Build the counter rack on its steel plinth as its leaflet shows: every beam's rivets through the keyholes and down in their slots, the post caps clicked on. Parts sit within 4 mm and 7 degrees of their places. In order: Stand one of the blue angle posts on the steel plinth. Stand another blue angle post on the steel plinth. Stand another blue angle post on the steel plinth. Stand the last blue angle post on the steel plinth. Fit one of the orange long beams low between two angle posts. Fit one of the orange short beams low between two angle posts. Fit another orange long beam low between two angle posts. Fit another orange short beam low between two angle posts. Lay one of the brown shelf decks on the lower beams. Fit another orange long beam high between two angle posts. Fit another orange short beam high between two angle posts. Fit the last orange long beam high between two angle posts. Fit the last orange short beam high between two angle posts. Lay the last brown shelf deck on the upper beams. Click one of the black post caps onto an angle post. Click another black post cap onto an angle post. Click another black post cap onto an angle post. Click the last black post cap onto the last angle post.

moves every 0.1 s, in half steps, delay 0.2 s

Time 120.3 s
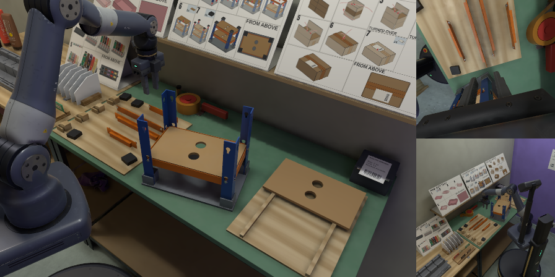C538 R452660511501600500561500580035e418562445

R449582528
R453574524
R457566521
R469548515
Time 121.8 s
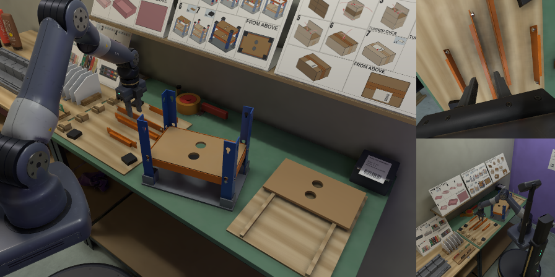C538 R435688521501600500561499580035e415574460

R500522496500500500490
R500548496
R498566498
R498568498500502500500
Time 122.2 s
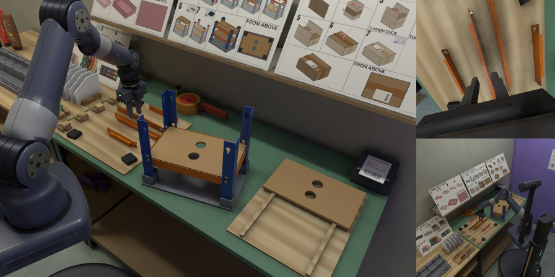C538 R435693521501600500561500580025e415576462

R500558498
R500538498
R500518498
hold
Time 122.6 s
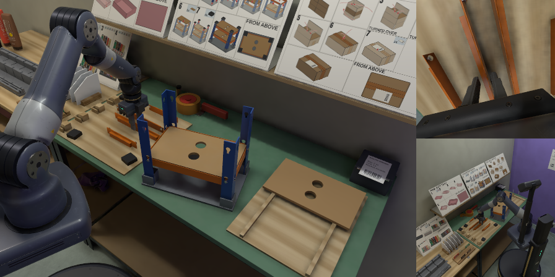C538 R435706521501600499561500579025e417584468

R500498498
R500498498500500500474
hold
hold
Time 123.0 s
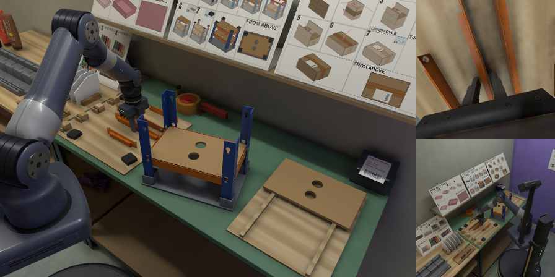C538 R435707521501600500561500579020e417584468

hold
hold
hold
R500474498
R502446496
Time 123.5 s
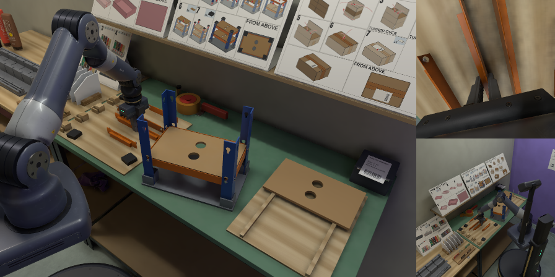C538 R435707521501600499561500579012e417584468

R512420490
R527406485
R545404480
R557412474
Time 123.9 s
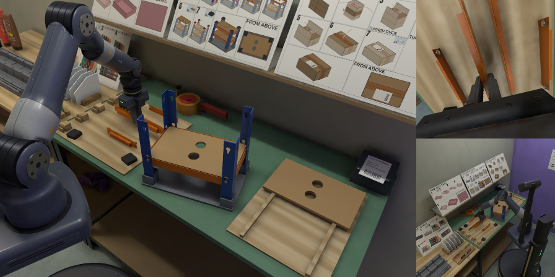C538 R438691520501600500561500579012e417575461

R565414470
R565416468
R567416468
R567416468
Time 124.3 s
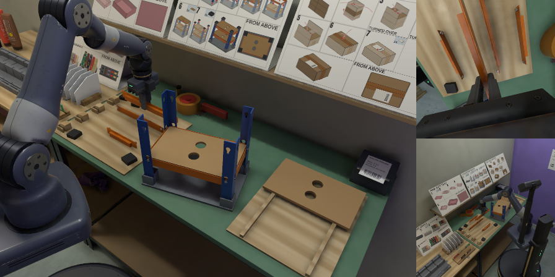C538 R451673514500600500561500579012e420567451

R567418466
R565418466500498500500
R567418466
R569422466
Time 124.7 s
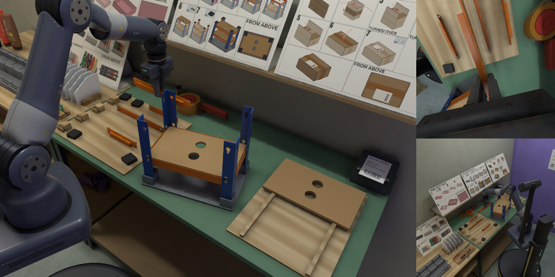C538 R466655508500600500561500580012e424562442

R571426464500498500500
R569436462500494500500
R559454464500492500500
R547472468500494500500
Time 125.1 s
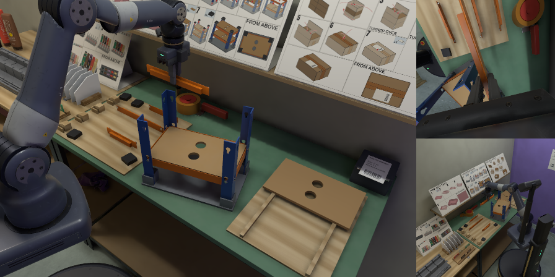C538 R482639500500600500559500581012e428561437

R537486471500494498500
R531496471500492498500
R540504453500486500500
R550508432500480500500
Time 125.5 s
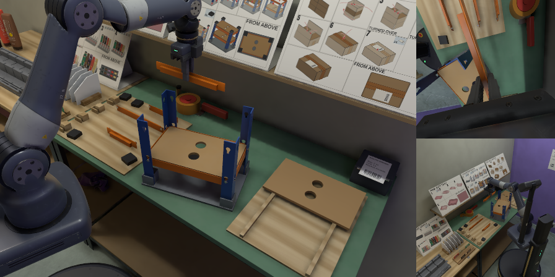C538 R491636494500600500554500584012e432562435

R549510422500478500500
R539512423500480498500
R528512437498486498500
R517506459498490500500
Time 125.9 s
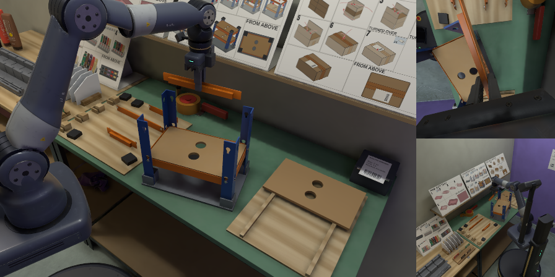C538 R501639479500600500540500592012e435560428

R507502480
R500498492
hold
hold
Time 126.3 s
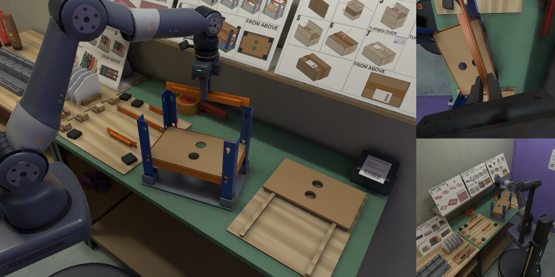C538 R503640473500600499536501593012e436560426

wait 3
R498498500
hold
R498498498
hold
hold
R498518498502500500500
R498540498
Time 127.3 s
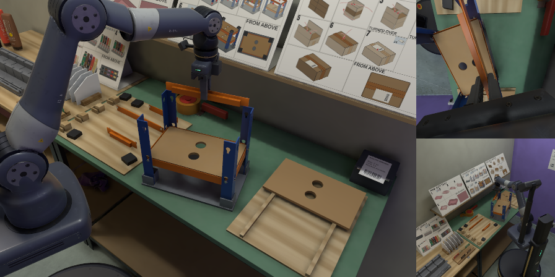C538 R503640473500600499536501593012e436560426

R500552498
R500550500
R500542502
R502528506
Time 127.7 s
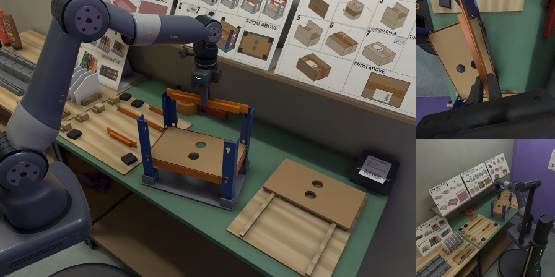C538 R503649473500600500536500593012e438562428

R502514508
R504502510
R504496510
R502498508
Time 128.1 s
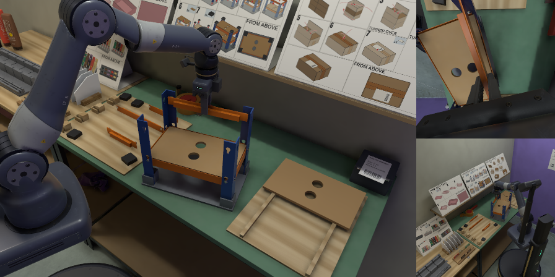C538 R504654475500600500536500593012e440564430

R500508502
R500514498
R498516496
R498514496
